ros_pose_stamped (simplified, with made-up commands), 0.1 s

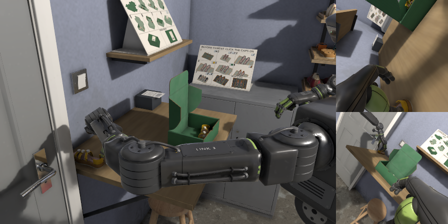R 348 -240 1053, 18 29 -94, 54 77 34, 72, tips 15 3 124, 24 90 126, 6 90 125, -10 40 66, -22 39 59. L 581 449 998, 35 16 -92, -61 79 -10, 62, tips 15 -8 124, 23 -85 126, 6 -85 125, -10 -40 66, -22 -39 59. Base. Camera -236 701 1515, 78 -48 -41, -52 -86 1
right_pose: {position: {x: 0.3480, y: -0.2397, z: 1.0532}, orientation: {x: 0.293, y: 0.940, z: 0.168, w: 0.043}}
right_gripper: {position: 0.0722}
right_thumb: {thumb_x: 0.0154, thumb_y: 0.0030, thumb_z: 0.1244}
right_index: {index_x: 0.0238, index_y: 0.0901, index_z: 0.1257}
right_middle: {middle_x: 0.0064, middle_y: 0.0903, middle_z: 0.1250}
right_ring: {ring_x: -0.0098, ring_y: 0.0404, ring_z: 0.0665}
right_little: {little_x: -0.0215, little_y: 0.0387, little_z: 0.0593}
left_pose: {position: {x: 0.5812, y: 0.4492, z: 0.9976}, orientation: {x: -0.324, y: 0.926, z: 0.017, w: 0.195}}
left_gripper: {position: 0.0616}
left_thumb: {thumb_x: 0.0151, thumb_y: -0.0084, thumb_z: 0.1245}
left_index: {index_x: 0.0235, index_y: -0.0850, index_z: 0.1256}
left_middle: {middle_x: 0.0062, middle_y: -0.0850, middle_z: 0.1252}
left_ring: {ring_x: -0.0098, ring_y: -0.0403, ring_z: 0.0661}
left_little: {little_x: -0.0215, little_y: -0.0391, little_z: 0.0591}
base: {forward: 0.0000, left: 0.0000, turn_left: 0.000}

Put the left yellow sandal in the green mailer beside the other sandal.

right_pose: {position: {x: 0.3484, y: -0.2397, z: 1.0531}, orientation: {x: 0.293, y: 0.940, z: 0.168, w: 0.043}}
right_gripper: {position: 0.0721}
right_thumb: {thumb_x: 0.0154, thumb_y: 0.0031, thumb_z: 0.1245}
right_index: {index_x: 0.0238, index_y: 0.0903, index_z: 0.1257}
right_ring: {ring_x: -0.0098, ring_y: 0.0405, ring_z: 0.0666}
right_little: {little_x: -0.0214, little_y: 0.0388, little_z: 0.0597}
left_pose: {position: {x: 0.6028, y: 0.4845, z: 0.9912}, orientation: {x: -0.265, y: 0.941, z: 0.009, w: 0.209}}
left_thumb: {thumb_x: 0.0153, thumb_y: -0.0082, thumb_z: 0.1244}
left_index: {index_x: 0.0235, index_y: -0.0852, index_z: 0.1256}
left_middle: {middle_x: 0.0062, middle_y: -0.0852, middle_z: 0.1252}
left_little: {little_x: -0.0212, little_y: -0.0390, little_z: 0.0587}
